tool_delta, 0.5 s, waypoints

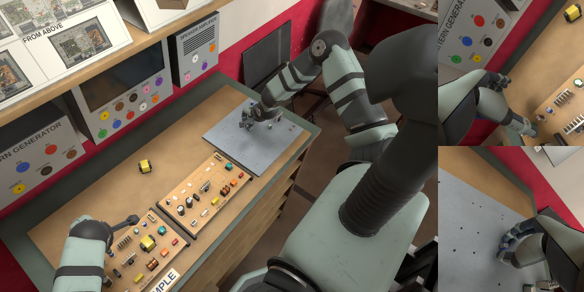R 135 865 802, 0 100 0, -30 0 95, 16, tips 13 24 104, 20 52 106, 5 54 105, -8 34 55. L -288 748 301, 0 100 0, 75 0 -66, 81, tips 13 10 103, 18 -89 104, 3 -89 105, -11 -90 102. Base. Camera 904, 2 78 63, 100 -3 0

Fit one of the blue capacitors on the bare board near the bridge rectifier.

R500500502500500500488t500507500i500496499m500493500r500500500 L500500500500500500500 B500500500
